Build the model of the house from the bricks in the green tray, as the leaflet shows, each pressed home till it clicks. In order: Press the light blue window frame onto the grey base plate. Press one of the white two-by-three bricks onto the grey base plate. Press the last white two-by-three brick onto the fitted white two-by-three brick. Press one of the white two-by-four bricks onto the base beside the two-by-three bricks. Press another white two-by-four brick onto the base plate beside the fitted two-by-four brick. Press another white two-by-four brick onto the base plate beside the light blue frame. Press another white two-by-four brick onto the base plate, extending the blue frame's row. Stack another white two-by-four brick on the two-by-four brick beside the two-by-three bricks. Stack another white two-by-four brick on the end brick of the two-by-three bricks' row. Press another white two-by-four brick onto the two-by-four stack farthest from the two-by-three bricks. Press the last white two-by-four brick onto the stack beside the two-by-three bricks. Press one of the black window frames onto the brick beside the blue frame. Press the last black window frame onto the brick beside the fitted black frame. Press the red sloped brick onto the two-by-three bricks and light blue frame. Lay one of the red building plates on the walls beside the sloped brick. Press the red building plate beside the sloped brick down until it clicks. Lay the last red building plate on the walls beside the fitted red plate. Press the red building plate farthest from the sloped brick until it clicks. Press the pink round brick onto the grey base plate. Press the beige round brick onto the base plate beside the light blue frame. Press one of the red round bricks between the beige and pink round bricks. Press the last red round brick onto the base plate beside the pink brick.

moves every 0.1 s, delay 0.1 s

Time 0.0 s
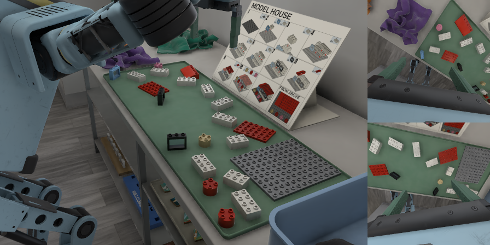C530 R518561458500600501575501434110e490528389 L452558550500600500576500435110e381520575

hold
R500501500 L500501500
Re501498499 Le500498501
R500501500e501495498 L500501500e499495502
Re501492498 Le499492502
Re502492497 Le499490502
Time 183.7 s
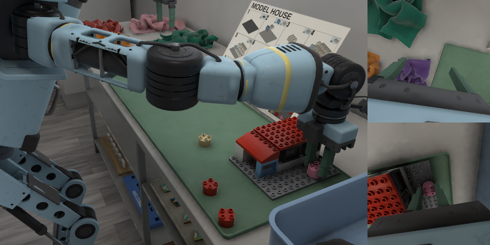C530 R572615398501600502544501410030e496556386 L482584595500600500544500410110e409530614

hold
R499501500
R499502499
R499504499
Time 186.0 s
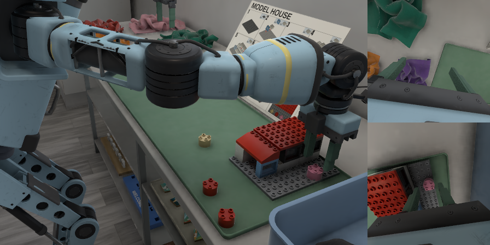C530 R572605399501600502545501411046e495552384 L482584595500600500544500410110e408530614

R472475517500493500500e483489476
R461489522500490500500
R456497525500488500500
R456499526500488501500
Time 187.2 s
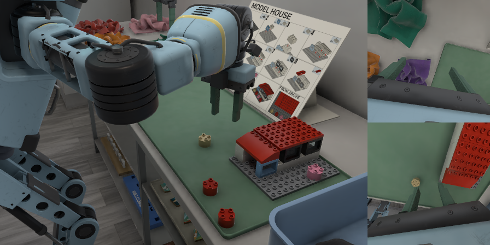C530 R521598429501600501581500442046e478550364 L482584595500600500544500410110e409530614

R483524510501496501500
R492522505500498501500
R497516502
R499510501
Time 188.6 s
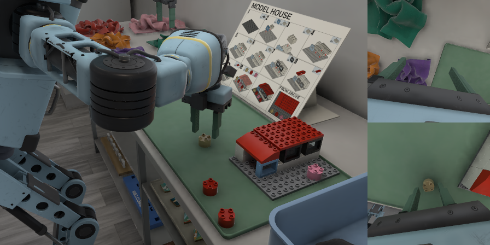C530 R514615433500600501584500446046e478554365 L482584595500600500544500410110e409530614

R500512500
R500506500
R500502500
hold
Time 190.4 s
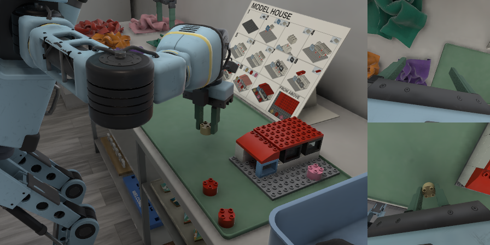C530 R516605430501600502582500443030e476550363 L482584595500600500544500410110e409530614

R529480465499512500500
R532490461500513500500
R532496460500513500500
R533498460499514500500
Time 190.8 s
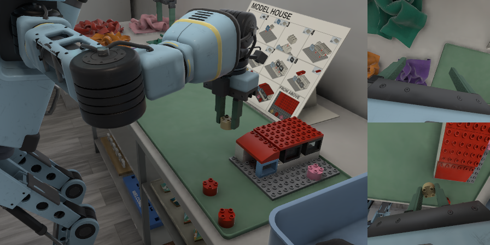C530 R529597415501600502570501429030e473549361 L482584595500600500544500410110e409530614

R533498460499514500500
R533502461500513500500
R532509462500513500500
R526518468499511500500
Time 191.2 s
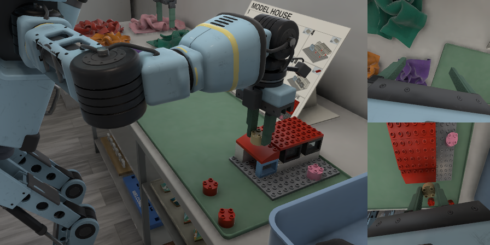C530 R543597397500600503554502416030e475550362 L482584595500600500544500410110e408530614

R519527476499508499500
R513530485499505499500e504502503
R507527492
R503520497
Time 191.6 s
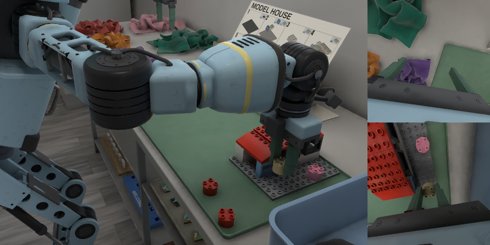C530 R551608388500600502545501411030e478551364 L482584595500600500544500410110e408530614

R500515500
R500507500
hold
hold
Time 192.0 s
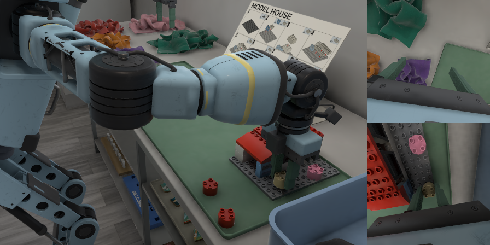C530 R551614388501600501545501411030e478552364 L482584595500600500544500410110e408530614

R500500501
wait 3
R500503500
R500506499
R499507499
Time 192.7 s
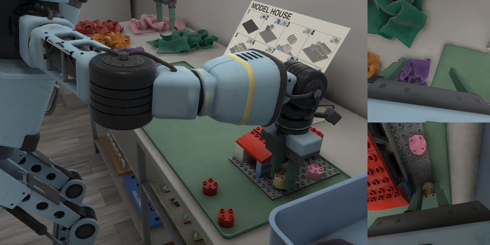C530 R551615388501600501545501411030e478552365 L482584595500600500544500410110e409530614

R499506500
R499504502
R499501502
R499501501
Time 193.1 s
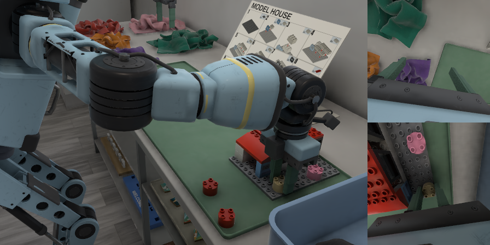C530 R551616388501600501545501410030e478553364 L482584595500600500544500410110e409530614

R499501498
R500503499
R500506500
R500509500
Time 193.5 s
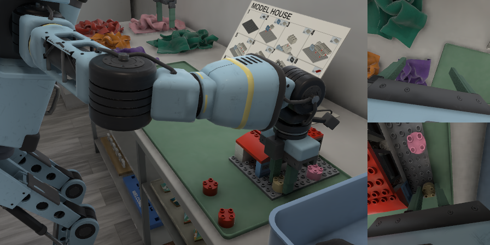C530 R551616388501600502545501411030e478553364 L482584595500600500544500410110e408530614

R500511500
hold
R500508500
R500505500
R500502500
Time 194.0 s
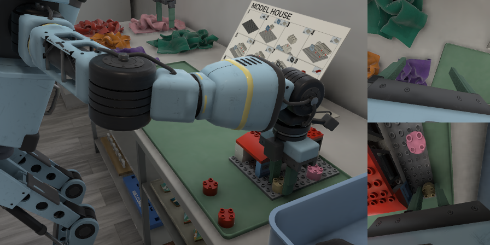C530 R551617388501600502545501410030e478553364 L482584595500600500544500410110e409530614

hold
hold
hold
R500501500500500500516
R500499500
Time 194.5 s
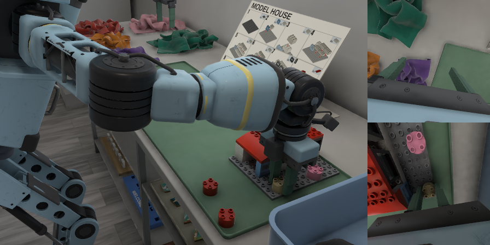C530 R551617388501600502545501410030e477553364 L482584595500600500544500410110e408530614

R500496500
R500490500
R495481496500502500500
R489475491500506500500
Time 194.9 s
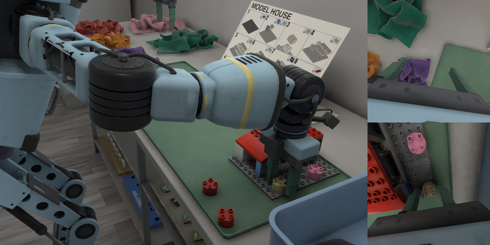C530 R551614388501600502544501410046e476552363 L482584595500600500544500410110e408530614

R476478482500511501500
R466485475500515501500
R461492471500518500500
R460495471500518500500
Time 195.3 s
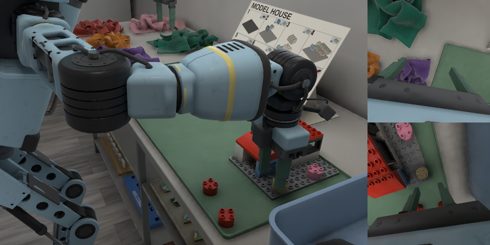C530 R539606379501600501527501404046e463548355 L482584595500600500544500410110e409530614

R464499474500516501500e463495483
R470502478500514501500
R476506483501511500500
R482509487500508500500
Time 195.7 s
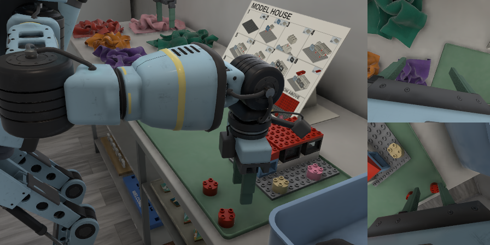C530 R526606369501600501506501400046e451546350 L482584595500600500544500410110e408530614

R490509493500505501500
R496507497
R500504499
R500502500
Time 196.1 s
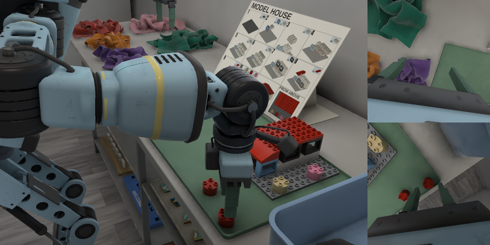C530 R521609366500600502498502400046e446545348 L482584595500600500544500410110e408530614

hold
hold
hold
R500504501500501500500
R500509502
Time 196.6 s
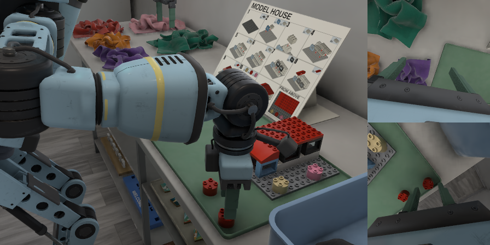C530 R520610366500600502497502400046e446545348 L482584595500600500544500410110e409530614

R500514502
R500516501
R500514500
R500511500
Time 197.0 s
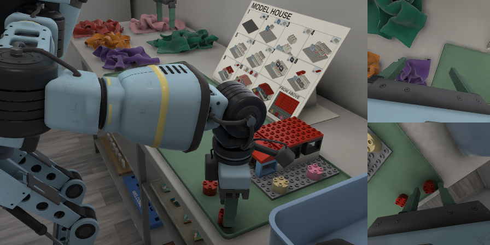C530 R521617366500600501497501400046e447546348 L482584595500600500544500410110e409530614

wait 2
R500500499
hold
R500500500500500500460
R500500500500500500460
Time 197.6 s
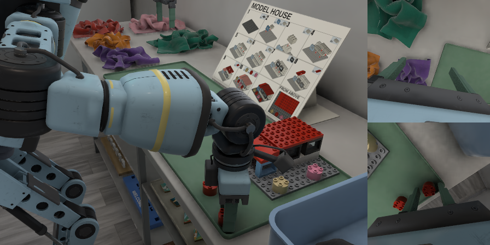C530 R521618366500600502497502400046e448546349 L482584595500600500544500410110e409530614

R500500500500500500460
R500500500500500500469
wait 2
R500499500
R500495500
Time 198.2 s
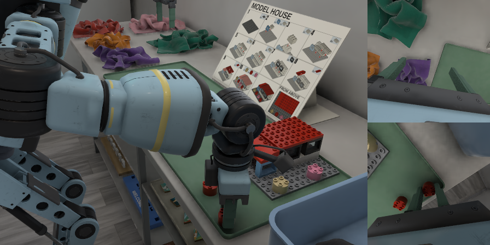C530 R521618366500600502497502400030e448546349 L482584595500600500544500410110e409530614

R501489501
R507481505500498500500
R515475510500495500500
R527478518500491500500
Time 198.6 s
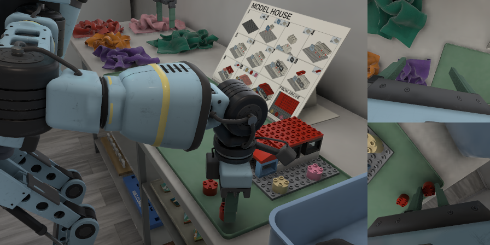C530 R523612368501600502499502400030e450546349 L482584595500600500544500410110e408530614

R537485524500488500500
R543492527499486500500
R543496528499486500500
R542499528500485499500
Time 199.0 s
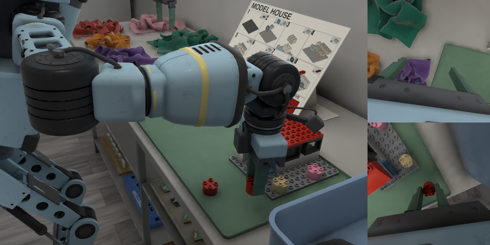C530 R539606378500600501518501402030e467549357 L482584595500600500544500410110e409530614

R541500527500486499500e539505527
R537503524500487500500
R533506521500489499500
R523513515500492499500
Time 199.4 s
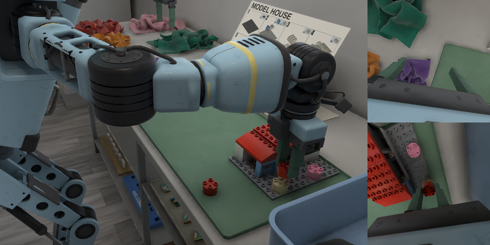C530 R556606389500600502538502407030e483552369 L482584595500600500544500410110e409530614

R515515509500495499500
R507512504
R502508502500499500500
R500504500
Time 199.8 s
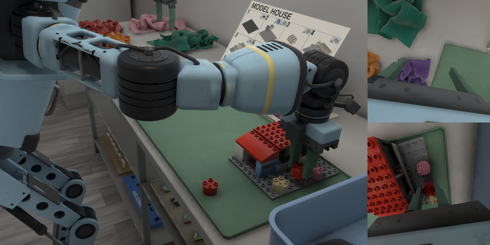C530 R561611393501600502544501410030e487553373 L482584595500600500544500410110e409530614

hold
hold
R500500500
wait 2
R500504501
R501507501500500501500
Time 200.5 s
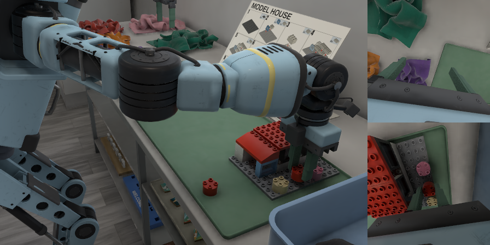C530 R562612393501600502544501410030e487554373 L482584595500600500544500410110e409530614

R501508501
R500507500
R499504501
R498501501
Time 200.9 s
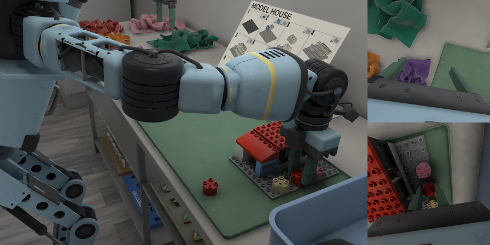C530 R562615393500600502544502410030e487555374 L482584595500600500544500410110e409530614

R498501500
R499501498
R499504499
R500507500
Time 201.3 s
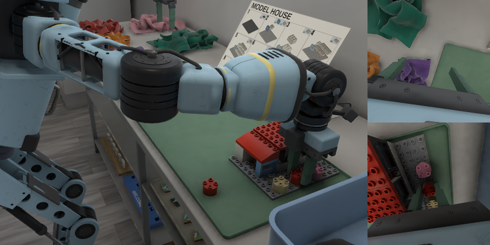C530 R562615393500600502544502410030e487555374 L482584595500600500544500410110e408530614

R500509500
R500510500
R500509500
hold
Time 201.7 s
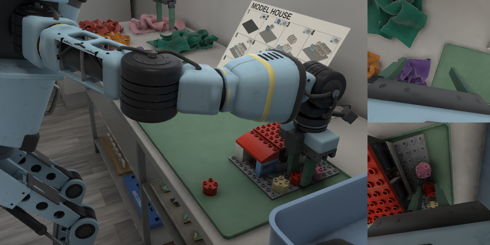C530 R562616393500600502544502410030e487555374 L482584595500600500544500410110e409530614

R500506500
R500503500
R500502500
hold
hold
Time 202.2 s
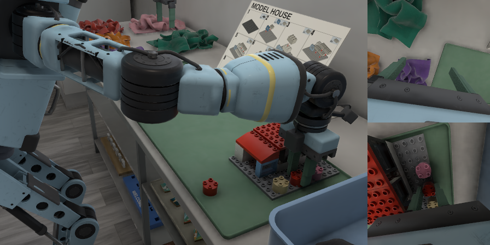C530 R562616393500600502544501410030e487555374 L482584595500600500544500410110e409530614

R500502500500500500512
hold
hold
hold
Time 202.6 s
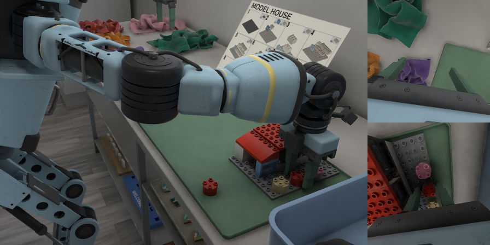C530 R562617393500600502544501410042e487555374 L482584595500600500544500410110e409530614

R500496500
R500490500
R500482500
R500473500
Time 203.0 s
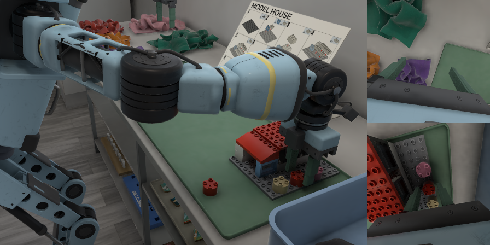C530 R562612393500600502544501410042e487554374 L482584595500600500544500410110e408530614

R500468500
R500467500
R500472500
R500479501
